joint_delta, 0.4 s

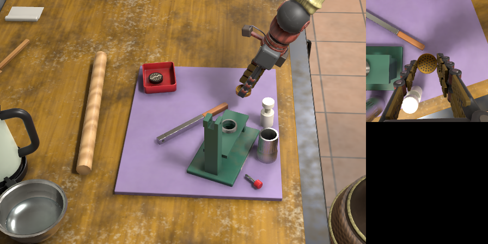R joints -25 11 39 92 -38 23 -108, 618 204 107, 39 -9 -92, -23 -97 0, 42. Torso joints 252. Camera 576 1534 1224, 12 -72 -69, -99 -14 -3

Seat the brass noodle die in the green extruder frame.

R437554434451574548418490
